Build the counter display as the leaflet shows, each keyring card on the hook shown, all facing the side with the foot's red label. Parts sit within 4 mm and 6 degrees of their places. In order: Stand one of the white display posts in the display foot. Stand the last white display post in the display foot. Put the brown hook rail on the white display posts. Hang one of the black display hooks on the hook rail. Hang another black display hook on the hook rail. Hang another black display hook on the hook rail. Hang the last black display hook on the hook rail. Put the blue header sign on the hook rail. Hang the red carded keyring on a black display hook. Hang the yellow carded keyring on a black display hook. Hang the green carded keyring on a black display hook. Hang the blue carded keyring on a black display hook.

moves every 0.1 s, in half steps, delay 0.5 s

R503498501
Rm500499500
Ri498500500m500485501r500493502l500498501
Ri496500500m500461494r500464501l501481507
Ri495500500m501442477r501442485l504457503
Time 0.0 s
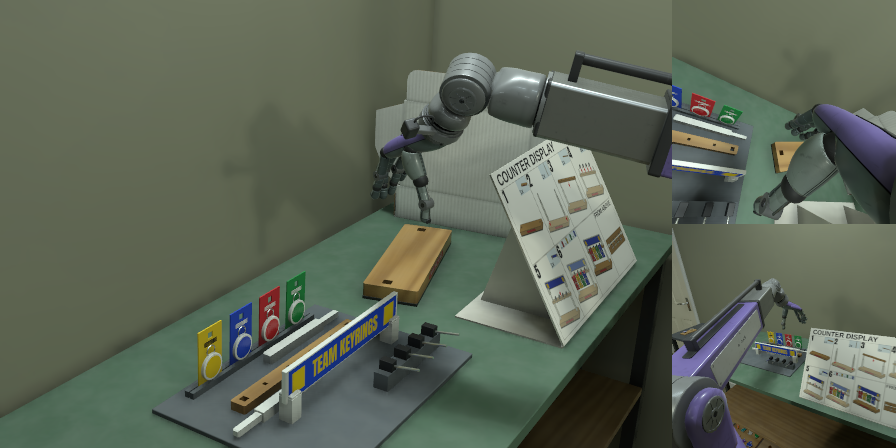C521 R526611572500600500442500582093t515490622i521603619m504605623r487605619l472601598e569565545

Rm502449466r503439464l509440482
Rm502471471r504462462l509452467
Rm501490484r503484472
Rm501497494r501497491l502495487
Rr500499497l502499498
R502492499r500499498l501499498
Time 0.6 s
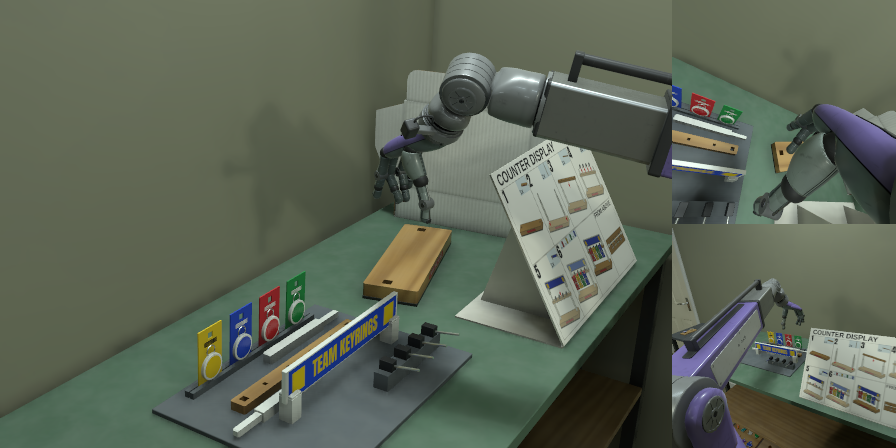C521 R526611572500600500442500582074t515490622i517603619m505555611r487558615l474570605e569565545

R502478499m500500499r500499496e499480498
R503464501e500466500
R503458501r500500499l501500498e499460498
R503468501r500500499l501500499e498470501
hold
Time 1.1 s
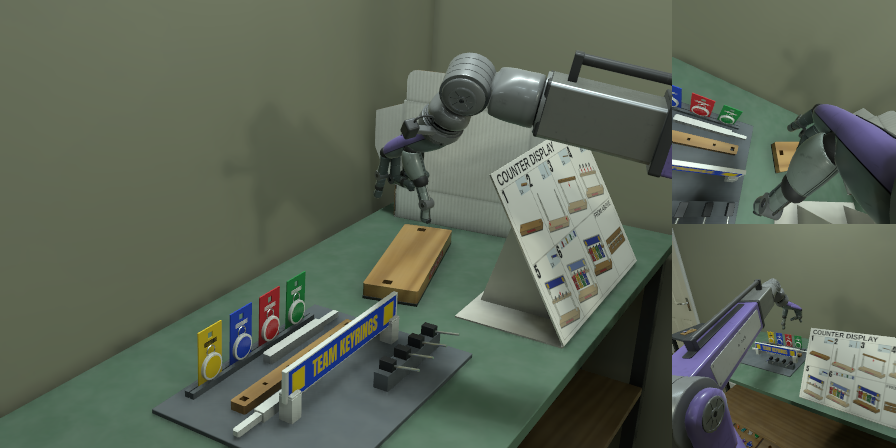C521 R526611572500600500442500582065t515490622i516603619m506536588r491532582l481533574e569565545

hold
hold
hold
hold
B501500504
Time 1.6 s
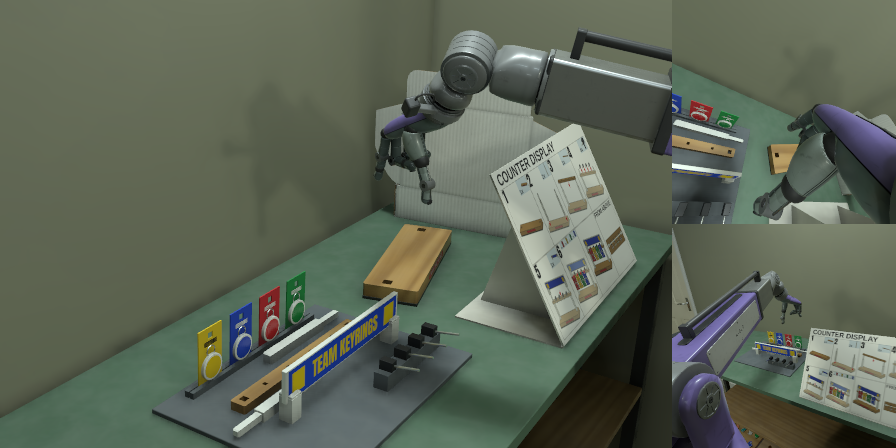C521 R526603572500600500442500582065t515490622i516603619m506536587r491531579l481532571e569557545

B504501516
B509503532
B513505547
B515506558
B517506566
R504496500 B518507568
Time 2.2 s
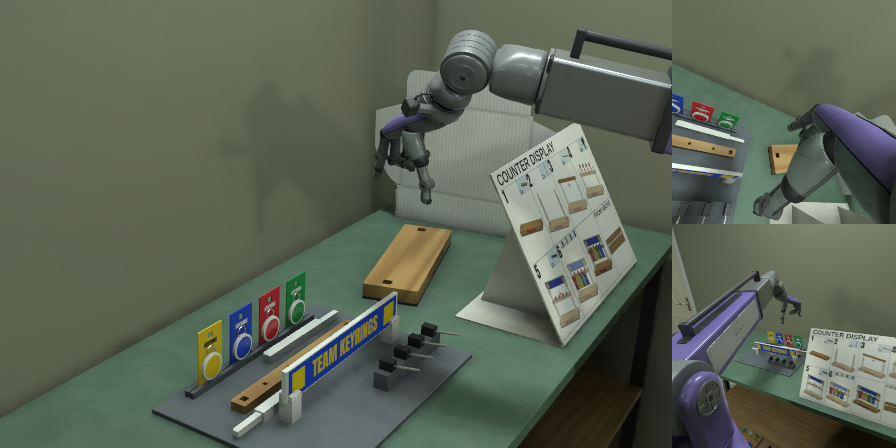C521 R525603571500600500442500581065t515490622i516603619m506536587r491531578l481532571e569557545

B518507567
B516506560
B513504549
B509503534
B504501517
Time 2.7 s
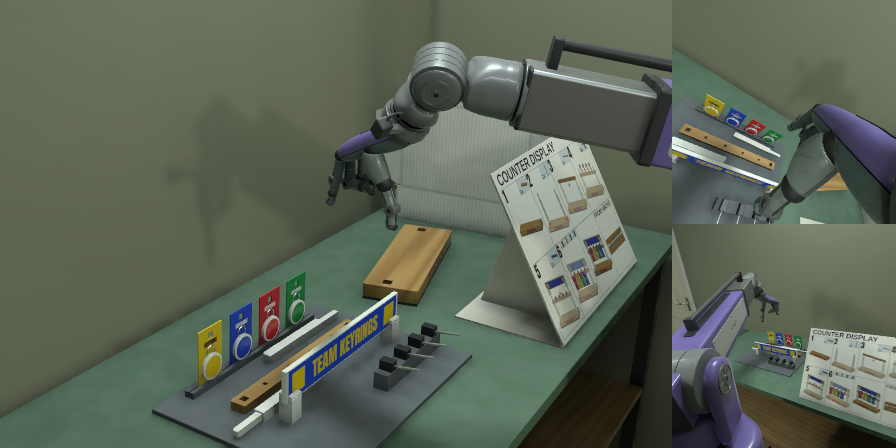C521 R508603539500600500427500568065t515490622i516603619m506536587r491531578l481532571e557557525

hold
hold
hold
hold
E495502
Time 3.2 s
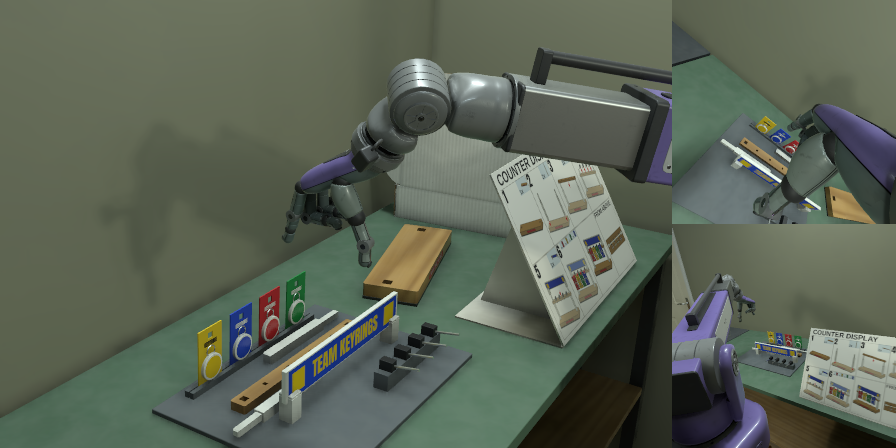C521 R498603509500600500416500554065t515490622i516603619m506536587r491531578l481532571e548557501

E474507
E442516
E409525
E388531
E387532
E404527
E438518
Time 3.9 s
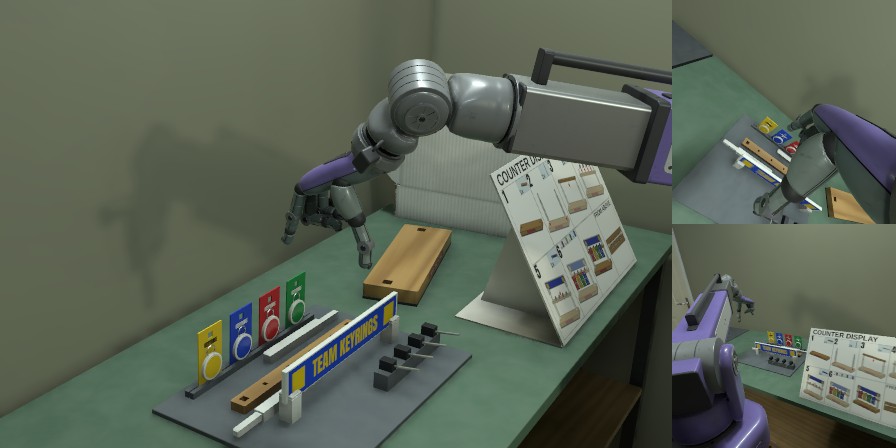C521 R498603509500600500416500554065t515490622i516603619m506536587r491531578l481532571e548557500

hold
hold
hold
hold
hold
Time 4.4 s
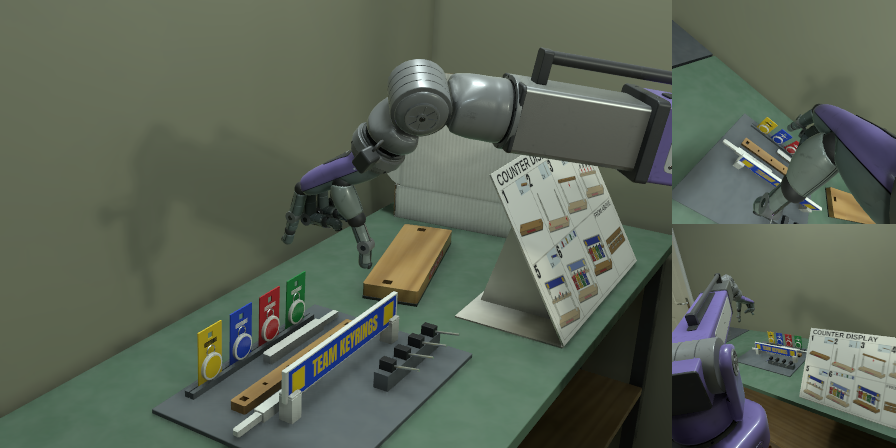C521 R498603509500600500416500554065t515490622i516603619m506536587r491531578l481532571e548557500

hold
R507480504t500502500i500499500
R514458512t500505500i499496501
R529436527t500508500i499493502
R545428540t500510500i500491503
R561428555t500511500i500493502
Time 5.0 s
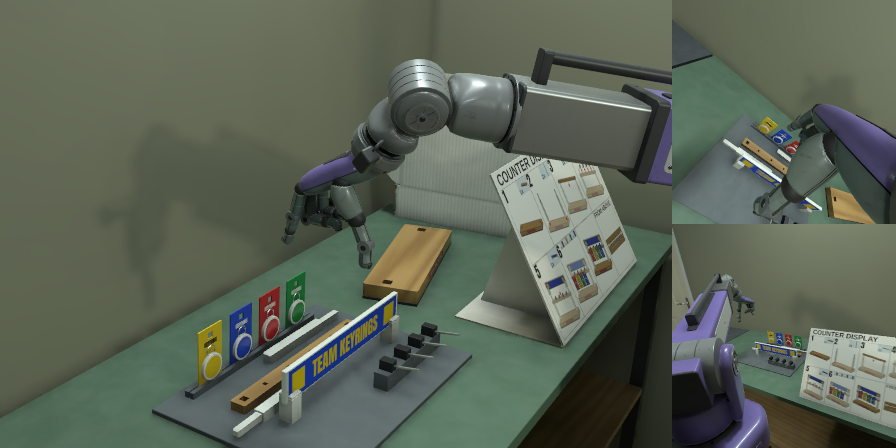C521 R498603509500600500416500554065t515490622i516603619m506536587r491531578l481532571e548557500

R570438564t500511500i500493502
R576450571t500511500i500492501
R578464572t500509500i500490501
R577490568t500507500i500490501
R567514561t500505500i500490501
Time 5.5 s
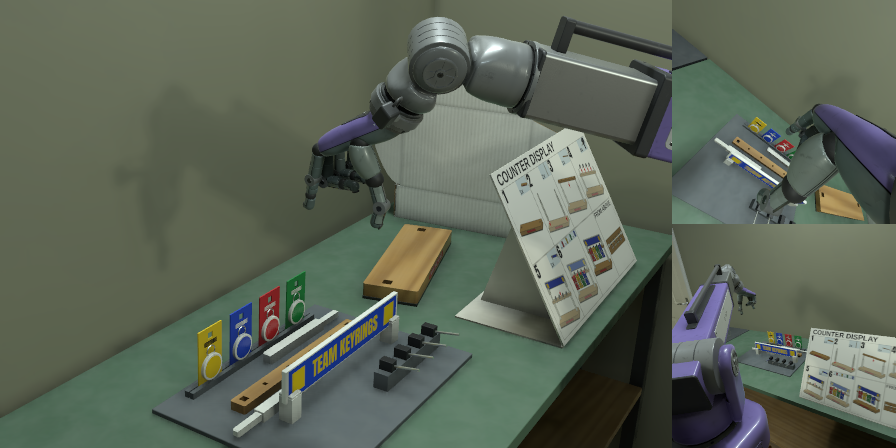C521 R504590515500600500416500554051t515500622i515595621m506536587r491531578l481532571e553548504

R546528542t500504500i500489500
R524530522t500504500i500490500
R507520507t500506500i500494500
R503506503t500507500i500494500
Rt500507500i500495500
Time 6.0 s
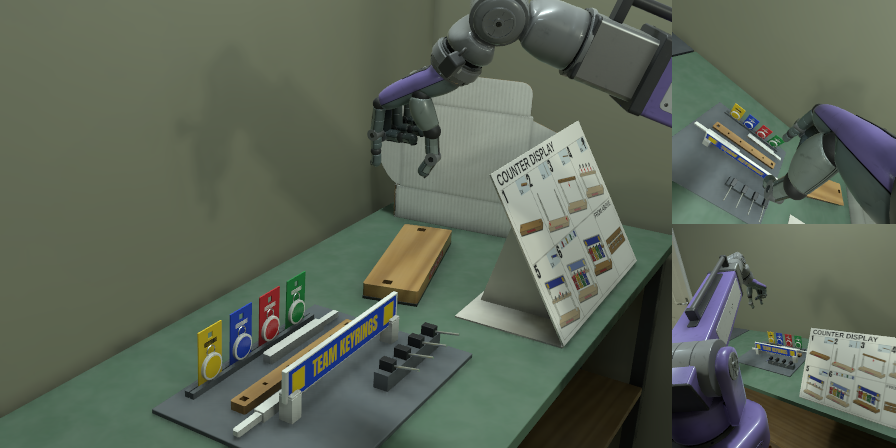C521 R523582532500600500416500554030t515514622i515581623m506536587r491531578l481532571e571540518

Rt500504500
Rt500504500
Rt500501500i500499500
Rt501508498i501492499m500499499r500500498l501500499
Rt500502500i499500500m499500500r500500499l501500500
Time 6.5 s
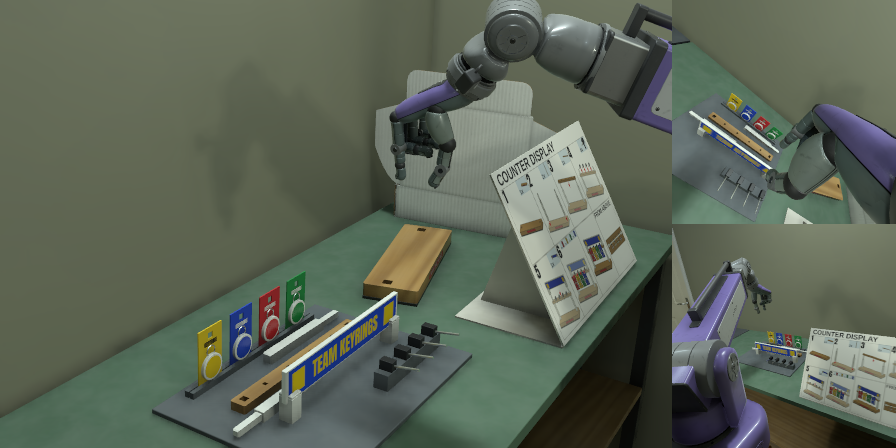C521 R527587536500600500416500554015t515522622i515569623m506536587r491531578l481532571e577545522

R504498501t499502500i499502500m500500501
Rm500500501
hold
R501498501
hold
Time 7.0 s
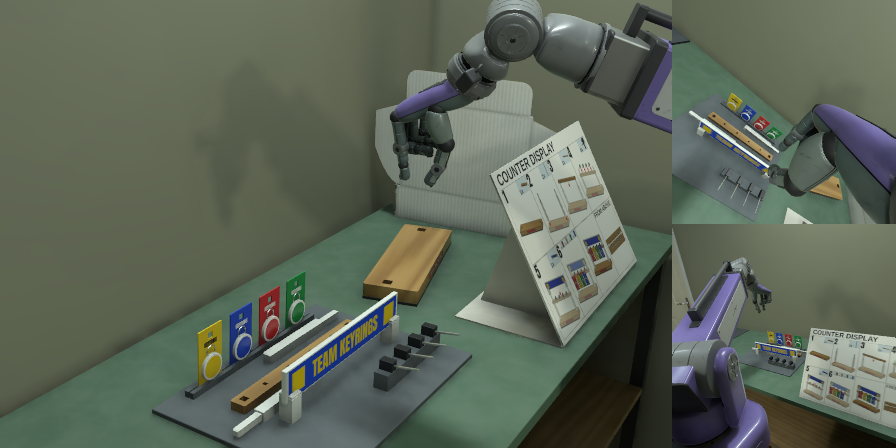C521 R528587536500600500416500554004t516530621i516562622m506536586r491531578l482532570e577545522

R497488500
R493474496
R473468487
R447476471
R427500462500502500500
R422530459
R426556460
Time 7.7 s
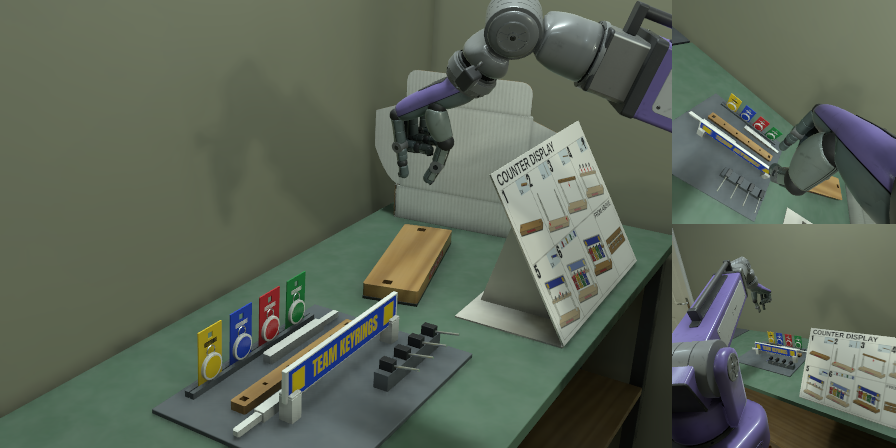C521 R527586536500600500416500554007t515529622i515566623m506536587r491531578l482532570e577544522

R431570463
R438576465
R440582466
R443584469
R444586471
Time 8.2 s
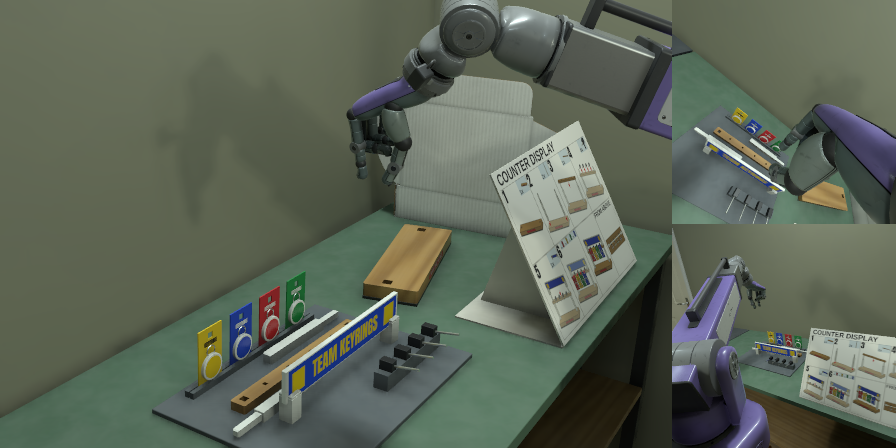C521 R511586527501600500416500555007t515529622i515566623m506536587r491531578l482532570e563542516

R448586472
R450588471
R451590472
R451592475
R452592476
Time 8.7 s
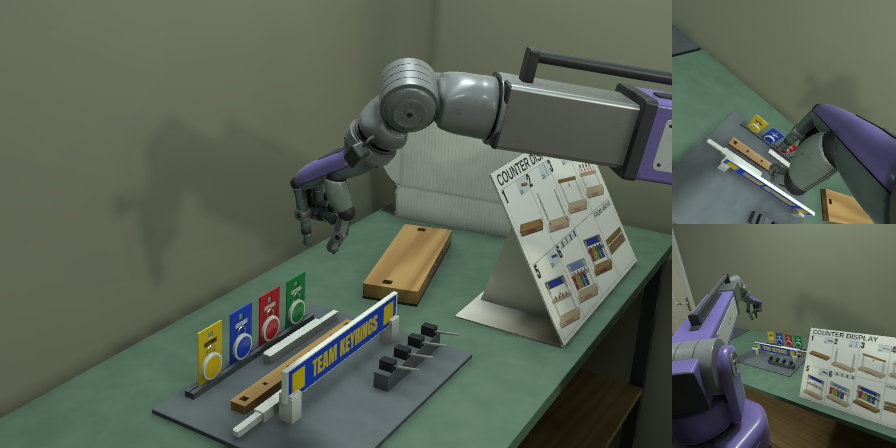C521 R495607519501600500416501555007t515529622i515566623m506536587r491531578l482532570e546558508

R457594475
R462592478
R469588482499502501500
R479574490
R493552496
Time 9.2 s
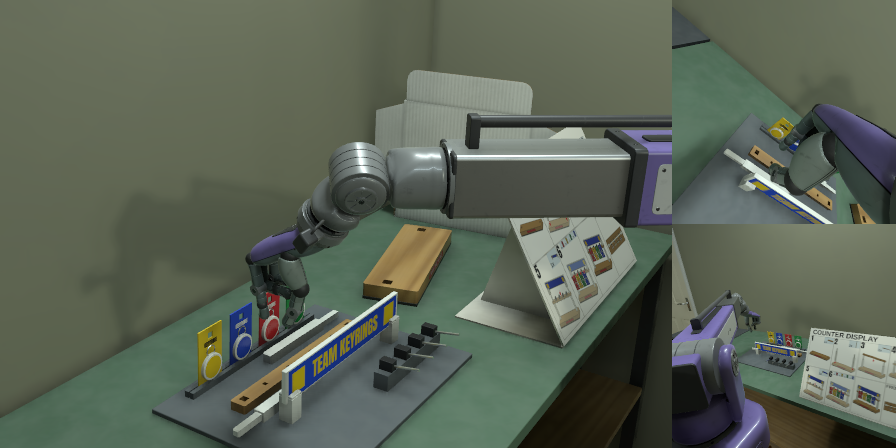C521 R481630511501600500416500555007t515529622i515566623m506536587r491531578l482532570e533577502

R500530500
hold
hold
R503498500
hold
